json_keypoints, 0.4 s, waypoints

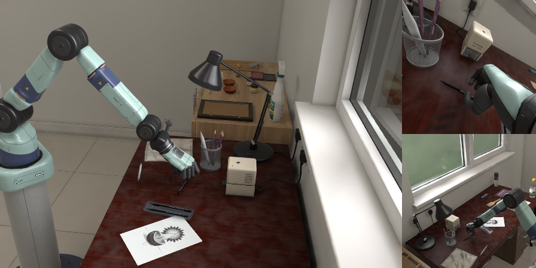R 497 435 783, -4 14 -99, 86 51 3, 8, tips 17 31 106, 18 63 108, 6 44 75, -10 41 66, -21 40 59. Camera 1476 -326 1620, -68 57 -47, 63 77 3
{"arm": {"points": [501.9, 418.6, 902.1, 484.9, 427.7, 782.9, 508.9, 442.0, 783.8], "thumb": [17.4, 30.5, 106.4], "index": [17.8, 63.4, 108.1], "middle": [6.4, 43.6, 74.6], "ring": [-10.0, 40.7, 65.5], "little": [-21.2, 39.6, 59.1]}}

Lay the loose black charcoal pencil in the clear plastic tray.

{"arm": {"points": [501.9, 418.5, 866.6, 484.8, 427.6, 747.3, 508.9, 441.9, 748.2], "thumb": [17.2, 30.3, 106.6], "middle": [6.3, 43.9, 74.1], "ring": [-10.0, 40.8, 65.3], "little": [-20.9, 39.6, 59.1]}}
